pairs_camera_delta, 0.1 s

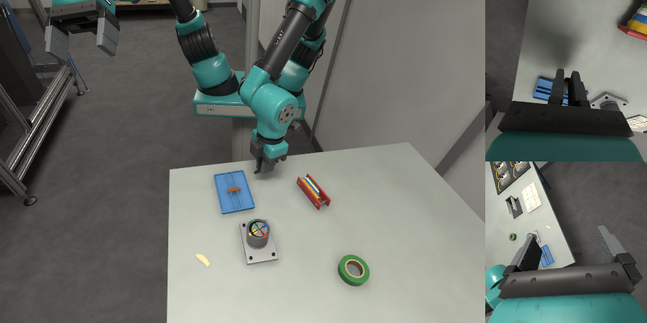R -295 -207 481, 0 99 -13, -98 3 19, 94. L 63 12 732, -6 73 68, 49 61 -62, 11. Camera 1431, 2 -70 -71

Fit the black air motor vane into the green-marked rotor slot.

R: position x=+0 y=+0 z=+0 | L: position x=-3 y=-17 z=-40 rotation rx=+2.2 ry=-17.1 rz=-5.4 grip=-2
